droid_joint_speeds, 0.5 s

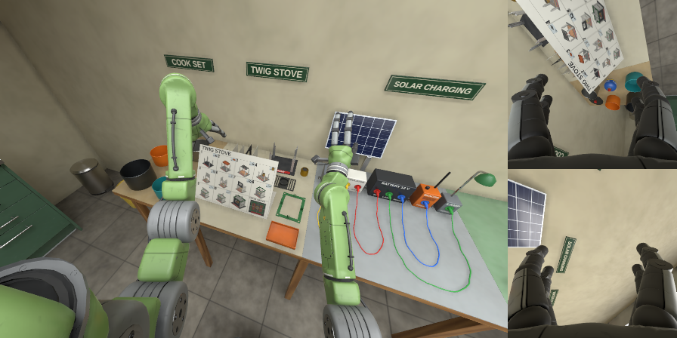R joints -8 -5 48 76 104 26 -149, 721 -200 482, 91 -23 33, -20 45 87, 126, tips 18 -74 147, 18 74 147, -18 74 147, -18 -74 147. L joints 10 25 65 53 67 -156 18, 641 296 428, 45 8 -89, -71 64 -30, 126, tips 18 74 147, 18 -74 147, -18 -74 147, -18 74 147. Torso joints 823. Base. Camera 116 16 816, 73 13 -67, 18 -98 0

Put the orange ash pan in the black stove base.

[-0.08, -0.47, 1.19, -1.11, 0.13, -1.09, -0.35, 0.00, 0.000, 0.000, 0.000, 0.000, 0.000, 0.000, 0.000, 0.000, 0.000, 0.000, 0.000, 0.000, 0.00, 0.00, 0.00, 0.00, 0.00, 0.00, 0.00, 0.00, 0.000, 0.000, 0.000, 0.000, 0.000, 0.000, 0.000, 0.000, 0.000, 0.000, 0.000, 0.000, 0.000, 0.000, 0.000, 0.000]
